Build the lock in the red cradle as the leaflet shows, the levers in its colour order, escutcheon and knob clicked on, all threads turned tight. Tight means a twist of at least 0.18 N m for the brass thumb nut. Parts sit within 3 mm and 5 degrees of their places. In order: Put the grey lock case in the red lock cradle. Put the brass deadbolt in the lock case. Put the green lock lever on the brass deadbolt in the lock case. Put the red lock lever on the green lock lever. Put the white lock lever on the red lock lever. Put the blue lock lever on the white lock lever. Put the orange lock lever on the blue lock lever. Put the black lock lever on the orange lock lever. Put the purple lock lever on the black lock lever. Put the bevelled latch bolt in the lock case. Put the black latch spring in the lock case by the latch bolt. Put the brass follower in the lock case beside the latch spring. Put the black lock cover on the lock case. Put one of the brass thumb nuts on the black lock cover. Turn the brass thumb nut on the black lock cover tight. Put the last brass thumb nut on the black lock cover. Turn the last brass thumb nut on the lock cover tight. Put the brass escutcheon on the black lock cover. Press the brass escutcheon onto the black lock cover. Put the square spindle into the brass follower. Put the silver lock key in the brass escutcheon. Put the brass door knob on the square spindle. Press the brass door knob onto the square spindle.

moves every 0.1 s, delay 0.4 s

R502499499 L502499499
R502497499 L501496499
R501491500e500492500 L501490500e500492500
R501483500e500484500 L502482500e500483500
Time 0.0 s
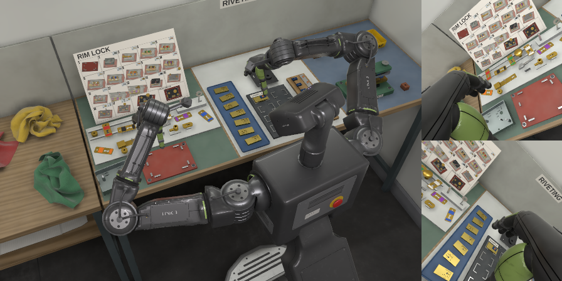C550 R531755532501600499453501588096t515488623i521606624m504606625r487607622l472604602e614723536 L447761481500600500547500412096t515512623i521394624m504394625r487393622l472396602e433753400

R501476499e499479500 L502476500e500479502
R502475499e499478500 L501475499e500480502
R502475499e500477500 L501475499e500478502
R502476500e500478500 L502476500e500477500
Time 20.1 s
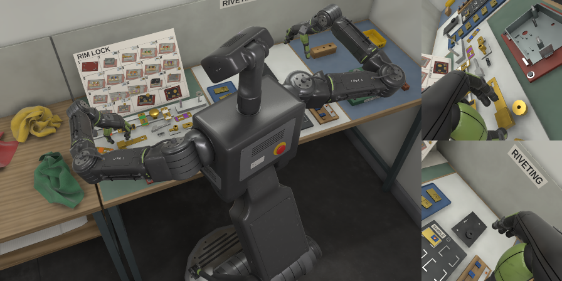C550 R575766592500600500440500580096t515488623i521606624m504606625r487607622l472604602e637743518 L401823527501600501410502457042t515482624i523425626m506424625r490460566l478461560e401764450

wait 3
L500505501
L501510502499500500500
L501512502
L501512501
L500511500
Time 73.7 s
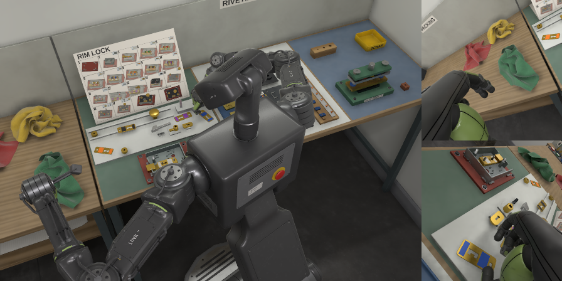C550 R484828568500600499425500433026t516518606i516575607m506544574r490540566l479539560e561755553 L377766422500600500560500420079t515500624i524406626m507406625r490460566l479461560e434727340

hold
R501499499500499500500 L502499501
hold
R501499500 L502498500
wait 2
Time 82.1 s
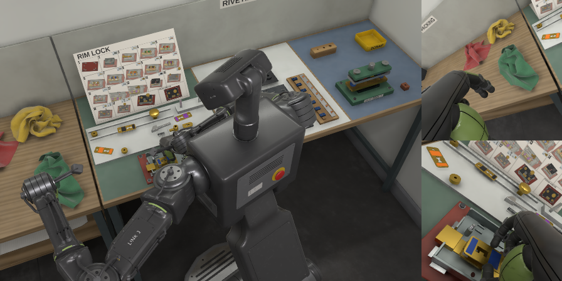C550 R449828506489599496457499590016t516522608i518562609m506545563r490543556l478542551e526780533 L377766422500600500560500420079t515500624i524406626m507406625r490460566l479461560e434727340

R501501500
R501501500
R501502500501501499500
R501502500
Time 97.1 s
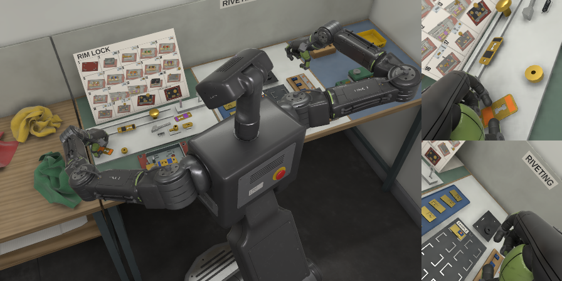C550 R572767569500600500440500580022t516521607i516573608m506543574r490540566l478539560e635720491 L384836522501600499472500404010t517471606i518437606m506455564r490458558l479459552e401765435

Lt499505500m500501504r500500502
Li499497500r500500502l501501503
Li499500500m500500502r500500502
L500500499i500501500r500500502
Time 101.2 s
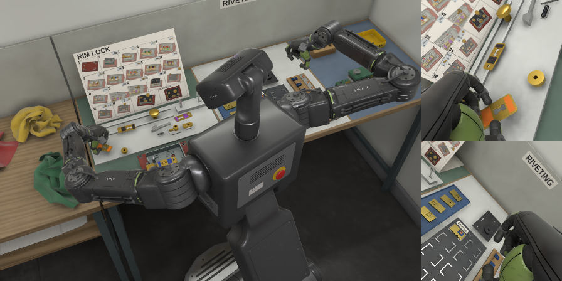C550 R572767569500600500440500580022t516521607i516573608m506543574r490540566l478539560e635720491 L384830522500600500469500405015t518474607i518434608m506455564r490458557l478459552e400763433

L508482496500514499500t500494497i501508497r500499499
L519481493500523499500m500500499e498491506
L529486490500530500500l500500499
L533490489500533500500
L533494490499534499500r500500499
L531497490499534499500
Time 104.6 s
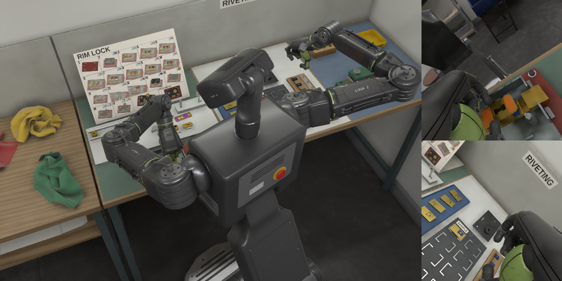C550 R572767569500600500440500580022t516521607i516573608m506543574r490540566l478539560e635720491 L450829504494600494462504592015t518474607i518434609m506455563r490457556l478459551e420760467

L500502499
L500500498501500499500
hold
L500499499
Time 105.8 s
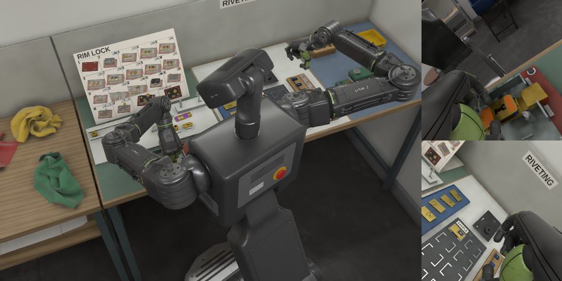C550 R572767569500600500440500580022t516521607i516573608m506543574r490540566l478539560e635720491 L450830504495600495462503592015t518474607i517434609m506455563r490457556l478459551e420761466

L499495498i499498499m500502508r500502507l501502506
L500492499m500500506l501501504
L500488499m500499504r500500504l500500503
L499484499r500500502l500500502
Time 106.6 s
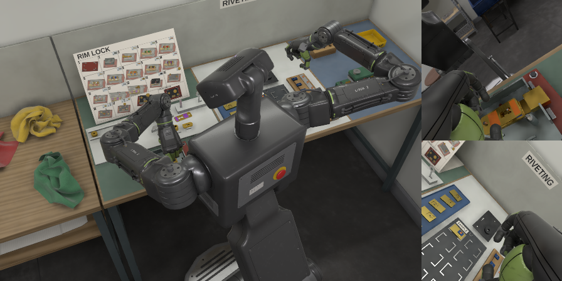C550 R572767569500600500440500580022t516521607i516573608m506543574r490540566l478539560e635720491 L450825504495600495462503592023t517480606i516427608m506456573r490459564l478460557e419759466

hold
Ll500501501
hold
Lt500501504i500497506m500500504
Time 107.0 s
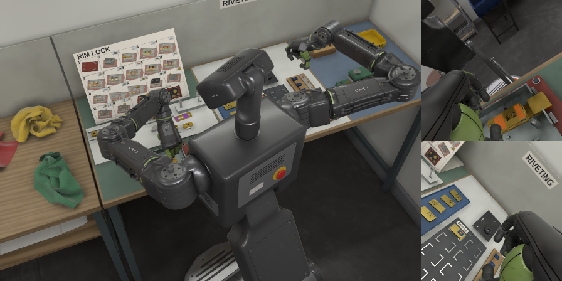C550 R572767569500600500440500580022t516521607i516573608m506543574r490540566l478539560e635720491 L450821504495600495462503592023t517480606i516427608m506456574r490459566l479460559e418755466

Lt501509513i501487514m499496522
Lt501521517i503475516m498473543
Lt498529512i505474510m500448545
Lt499523505i505485504m501444529
Lt499512500i505494500m502463508
Lt499505499i503497499m501482500
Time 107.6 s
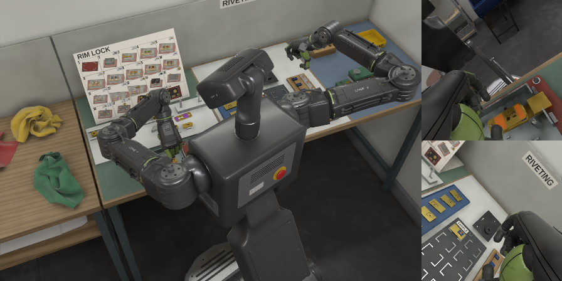C550 R572767569500600500440500580022t516521607i516573608m506543574r490540566l478539560e635720491 L450821504495600495462503592027t517482611i516422615m506457581r490459566l479461560e418755466

hold
Lm500496500
L498498501500497500500t499486501i500513501m500511500
L493496505500490500500t500483501i500517501
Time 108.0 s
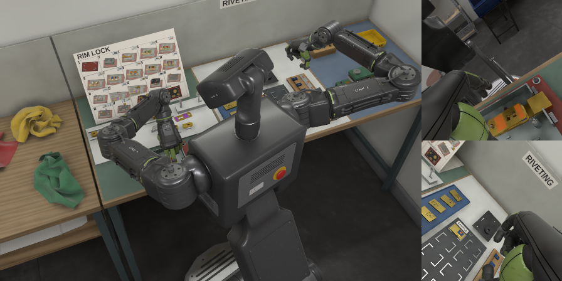C550 R572767569500600500440500580022t516521607i516573608m506543574r490540566l478539560e635720491 L450821504495600495462503592096t516510624i523397625m506399625r490459566l479461560e418755466

L488495510500482499500t500485501i500515501m500512500
L483496515500474499500t500488500i500512500m500512500
L481498518501469500500t500486500i500513500m500512500
L481498518501467500500t500487500i500512500m500512500
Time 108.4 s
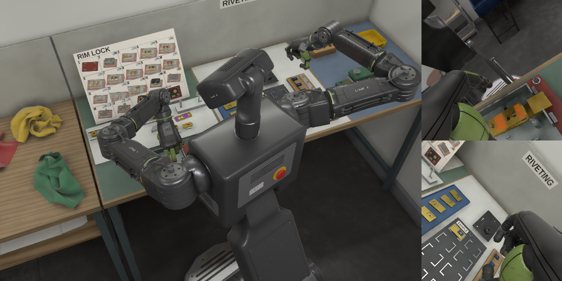C550 R572767569500600500440500580022t516521607i516573608m506543574r490540566l478539560e635720491 L449821505495600494458503591089t515505624i523402625m506400625r490459566l479461560e417755466

L482498516501466500500t500495500i500505500m500511500e491498492
L482499516501466500500t500498500i500503500m500505500
L483498516502467500500t500498500m500505500
L483499515502467500500i500503500m500501500r500500499l500500499
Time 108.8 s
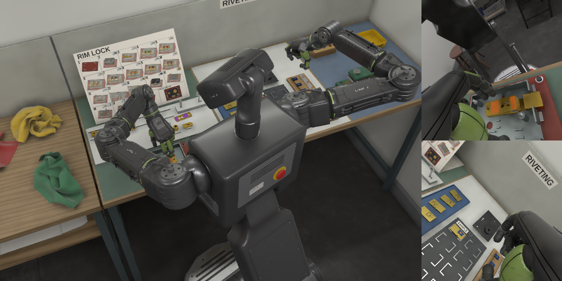C550 R572767569500600500440500580022t516521607i516573608m506543574r490540566l478539560e635720491 L442820512498600493425503567055t515487624i523419625m506415625r490459566l479461560e415756464

L483499515501467500500t500499500i500501500m500502500l500499500
L484499514501467500500t500497500i500502500m500502500
L485499514501467500500t500499500i500499500m500501500e487498483
L484498514501467500500t499500500r500500501l501500500e488499483
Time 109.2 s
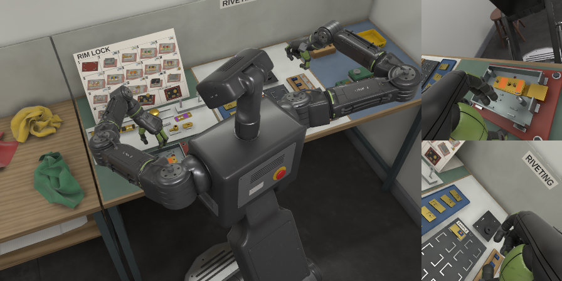C550 R572767569500600500440500580022t516521607i516573608m506543574r490540566l478539560e635720491 L434819520501600494402503521044t515483624i523424625m506423625r490459566l479461560e411756458

L484498514501467501500t500501500i500499500e489500483
L484500514501466501500e489499483
L484499515501466501500e490495486
L485498515501467500500
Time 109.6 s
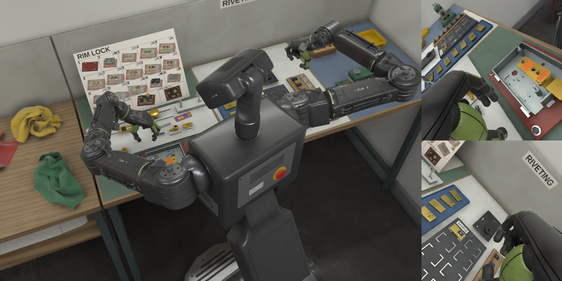C550 R572767569500600500440500580022t516521607i516573608m506543574r490540566l478539560e635720491 L427819527503600497405502470041t515481624i523425625m506425625r490459566l478460560e406757451

L485498515501467500500
L484500515500466501500
L483500516500466501500
L483500516500466500500
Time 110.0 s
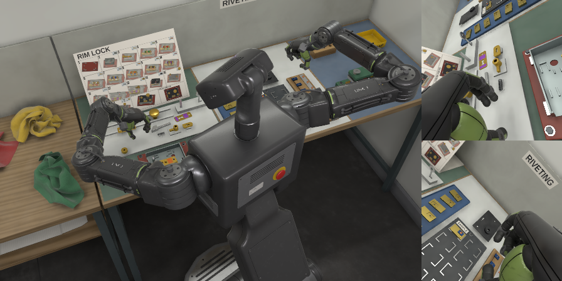C550 R572767569500600500440500580022t516521607i516573608m506543574r490540566l478539560e635721491 L419819534503600499431501427042t515482624i523424625m506425625r490460566l479461560e402755445

L483501517500466500500
L481503518500466501500
L482505516500469501500e510494519
L487509512500476500500
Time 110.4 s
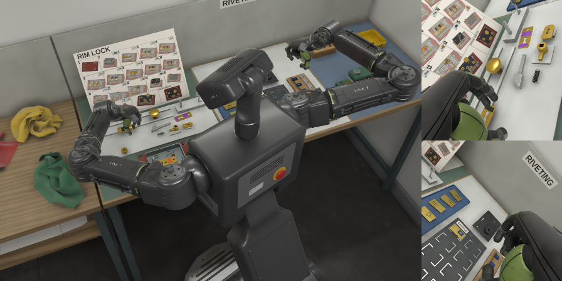C550 R572767569500600500440500580022t516521607i516573608m506543574r490540566l478539560e635721491 L412820541502600501476501403042t515482624i523424625m506425625r490460566l479461560e401751445

L492510507500485500500
L497507501500493501500
hold
L500499498
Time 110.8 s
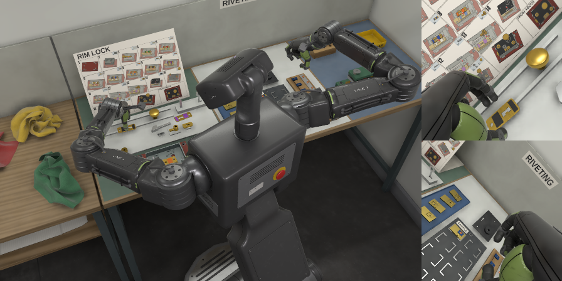C550 R572767569500600500440500580022t516521607i516573608m506543574r490540566l478539560e635721491 L405821548500600501518501402042t515482624i523424625m506425625r490460566l479461560e403748451

hold
L500500499
L501505499
L501510498
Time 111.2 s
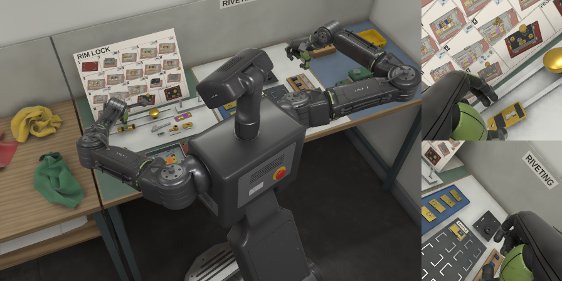C550 R572767569500600500440500580022t516521607i516573608m506543574r490540566l478539560e635721491 L403824550500600501532501405042t515482624i523424625m506425625r490460566l479461560e405750454

L500511498
L500510498500500501500
L500509499
L500507499t500495500i500505500m500505500
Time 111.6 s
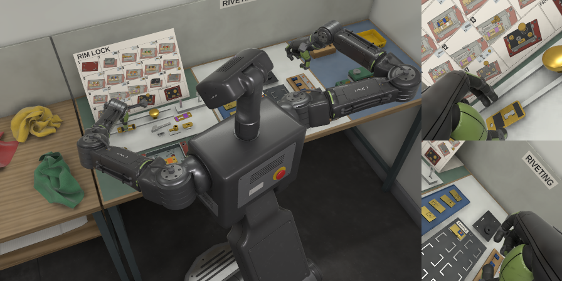C550 R572767569500600500440500580022t516521607i516573608m506543574r490540566l478539560e635721491 L403827550499600501532501405042t515482624i523424625m506425625r490460566l479461560e406751454

hold
Li500505500m500505500
Lt500494500i500505500m500505500
L499501499t500494500i500505500m500505500
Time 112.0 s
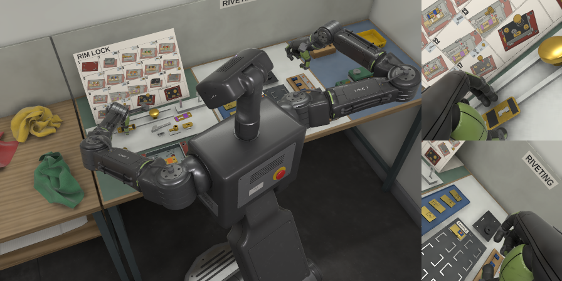C550 R572767569500600500440500580022t516521607i516573608m506543574r490540566l478539560e635721491 L403831550499600501532501405041t515482625i523425625m506426625r490460566l479461560e407754455

Li500505500m500505500
Lt500493499i500505500m500505500
Lt500491499i500505500m500505500
Lt500494499i500505500m500505500
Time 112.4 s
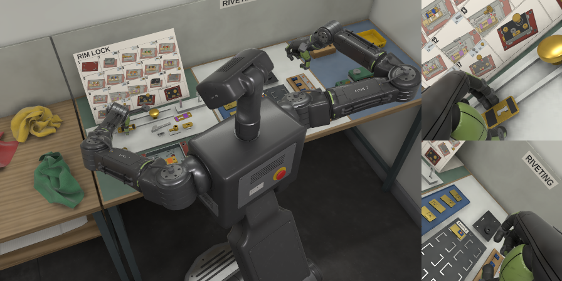C550 R572767569500600500440500580022t516521607i516573608m506543574r490540566l478539560e635721491 L403831549499600501532501405033t515479625i523431625m506432625r490460566l479461560e407754455

Lt500492498i500502499m500502498r500500499
L499500499t501485496i499504498m500505497r500500497l500500498
L499497498t502478494i499507497m500507496
L500493498t502479495r500500497l500500497
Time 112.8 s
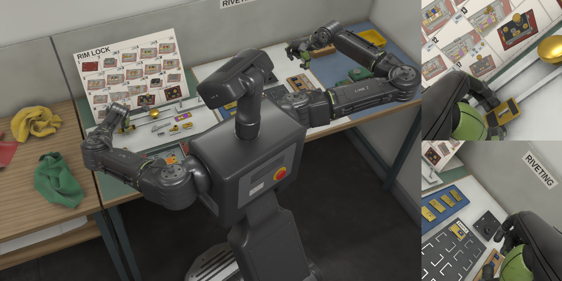C550 R572767569500600500440500580022t516521607i516573608m506543574r490540566l478539560e635721491 L403831549499600501532501405027t515479625i524437626m506437626r490460566l479461560e407754455

L500490499t501481496i499509498m500509497r500500497
L500490499r500500497l501499498
L500491499r500500497l501499498
L500492499r500500497l501499498
hold
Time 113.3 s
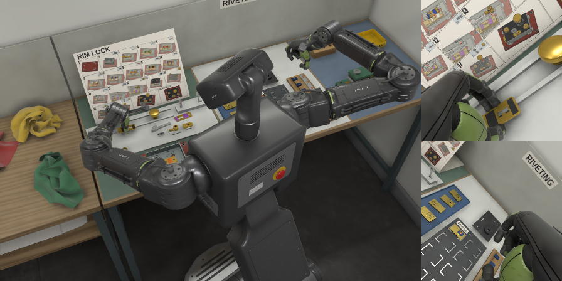C550 R572767569500600499440500580022t516521607i516573608m506543574r490540566l478539560e635721491 L403830549499600501532501405025t515476624i524436625m506436625r490460564l479461558e407753455

Lt502482495r500499497l500500498
hold
Ll500500498
L500496498500502500500
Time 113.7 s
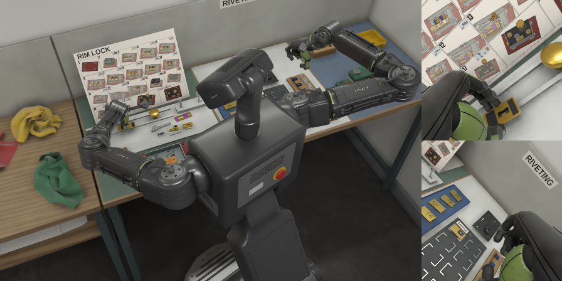C550 R572767569500600500440500580022t516521607i516573608m506543574r490540566l478539560e635721491 L403827549498600501532501405025t515476625i524436626m507436626r490460560l479460555e406752454

L501488497500507500500r499499499l500499498e496491497
L504482494500514499500e493488494
L510482487501523499500e489491486
L516484483501530499500r500499499
L517489480501532500500
